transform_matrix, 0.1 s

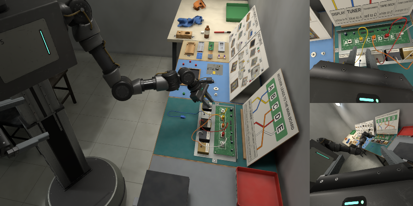R 464 -132 1359, -6 96 -26, 92 -5 -39, 110. L 536 626 932, 54 34 -77, 27 -94 -23, 27. Base. Camera 989 -196 1779, -53 51 -68, 72 70 -5
right matrix: 0.390 0.919 -0.056 0.464 0.259 -0.051 0.965 -0.132 0.884 -0.390 -0.258 1.359; gripper: 0.110
left matrix: 0.799 0.265 0.539 0.536 0.079 -0.936 0.343 0.626 0.596 -0.231 -0.769 0.932; gripper: 0.027
base: 0.000 0.000 0.000

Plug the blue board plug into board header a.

right matrix: 0.389 0.919 -0.055 0.464 0.260 -0.052 0.964 -0.131 0.884 -0.390 -0.259 1.359
left matrix: 0.820 -0.115 0.561 0.516 -0.361 -0.864 0.352 0.614 0.444 -0.491 -0.749 0.935
